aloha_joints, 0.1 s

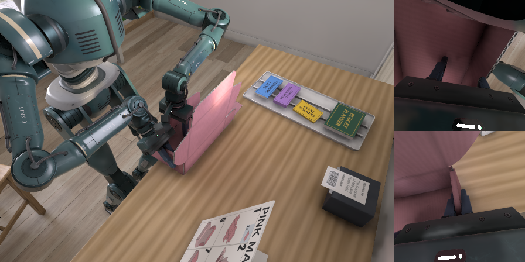R joints 56 37 -91 123 14 -89 92, 434 -117 37, 66 -6 -75, -7 -100 2, 10. L joints 73 20 -98 107 70 -81 -2, 354 21 15, 0 -1 -100, -100 2 0, 54. Torso joints 388. Base. Camera 753 -505 744, -34 57 -75, 85 52 0
[1.267, 0.353, -1.711, 1.863, 1.226, -1.420, -0.034, 0.49, 0.978, 0.653, -1.582, 2.141, 0.252, -1.550, 1.598, 0.09, 0.388, 0.000, 0.000, 0.000]

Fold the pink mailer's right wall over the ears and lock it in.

[1.255, 0.352, -1.715, 1.832, 1.248, -1.418, -0.056, 0.49, 0.958, 0.652, -1.613, 2.111, 0.197, -1.532, 1.612, 0.08, 0.386, 0.000, 0.000, 0.000]
